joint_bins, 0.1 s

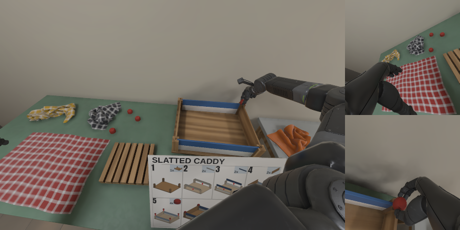R joints 99 80 -121 64 77 -39 45, 442 -708 124, 3 3 -100, 69 -73 0, 27, tips 15 25 124, 24 67 125, 6 67 124, -10 43 56, -22 42 51. L joints 76 82 -56 123 81 -76 31, 399 338 314, 1 0 -100, -98 17 -1, 96, tips 15 12 123, 21 -106 124, 4 -106 125, -13 -107 122, -28 -104 102. Torso joints 392. Base. Head -25 45. Camera 63 -34 627, 64 -30 -71, -42 -91 0

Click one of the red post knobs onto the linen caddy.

128 128 128 129 127 128 128 34 128 128 128 128 128 128 128 128 128 128 128 128 128 128 128 128 128 128 128 128 128 128 255 128 128 128 128 128 128 128 128 128 128 128 128 128 128 128 128 128 128 128 128 128
